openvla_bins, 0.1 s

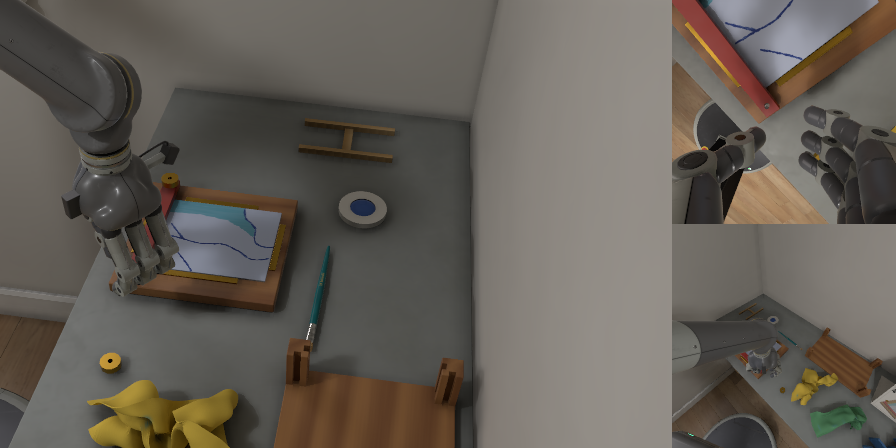R -290 48 1092, -6 72 70, 70 53 -49, 40, tips 0 -33 176, 30 30 178, 0 30 178, -30 30 178. Base. Camera 905, 6 -72 -69

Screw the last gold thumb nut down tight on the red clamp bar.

127 135 120 131 105 105 67 128 128 128 128 128 128 128 128 128 128 128 128 128 128 128
